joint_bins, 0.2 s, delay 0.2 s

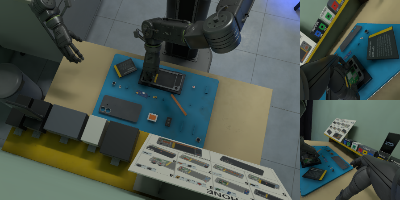R joints -19 71 22 112 112 -55 -16, 433 -322 142, 0 50 -87, 87 43 25, 81, tips 13 -10 103, 18 89 104, 3 90 105, -11 90 102, -24 88 86. L joints 101 -3 -122 113 58 -81 122, 402 -50 27, -1 16 -99, -100 1 1, 28, tips 13 -11 91, 13 -67 91, 5 -36 59, -8 -34 52, -18 -34 46. Torso joints 767. Base. Camera 855 113 1068, -30 -12 -95, -28 96 -3

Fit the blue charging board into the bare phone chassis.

128 128 128 128 128 128 128 255 128 128 128 128 128 128 128 128 128 128 128 128 128 128 128 128 128 129 128 128 128 128 88 128 128 128 128 128 128 128 128 129 128 128 128 128 128 129 128 128 128 128
